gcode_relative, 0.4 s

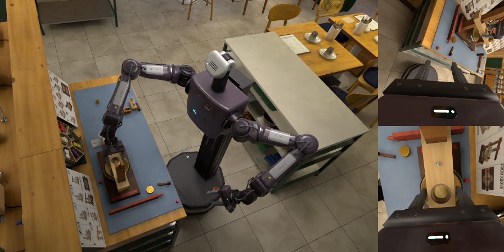R 586 -136 154, 9 33 -94, 96 -26 0, 72. L 311 350 210, 42 -58 -70, 0 -77 64, 52. Base. Camera 867 584 1490, -46 -41 -79, -77 62 13

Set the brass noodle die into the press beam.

T1 G91 G1 X-0.3 Y-3.6 Z11.7
